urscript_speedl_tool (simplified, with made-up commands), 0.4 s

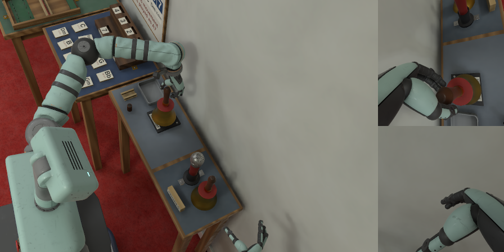R 283 1045 306, -15 31 94, 98 -6 17, 81, tips 13 -10 103, 18 89 104, 3 90 105. L 67 1211 872, -43 89 15, -84 -45 31, 37, tips 13 -14 105, 18 -64 105, 3 -64 105. Base. Camera 1416, 11 85 51, 99 -12 0

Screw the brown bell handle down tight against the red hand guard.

right: speedl(in_tool([0.000, 0.000, 0.000, 0.00, 0.00, 0.00]), a=5)
right: rq_move(0)
right: set_thumb([0.000, 0.000, 0.000])
right: set_index([0.000, 0.000, 0.000])
right: set_middle([0.000, 0.000, 0.000])
left: speedl(in_tool([-0.003, 0.003, 0.000, 0.01, 0.99, -1.96]), a=5)
left: rq_move(138)
left: set_thumb([0.000, 0.000, 0.000])
left: set_index([0.000, 0.000, 0.000])
left: set_middle([0.000, 0.000, 0.000])
set_base([0.000, 0.000, 0.000])
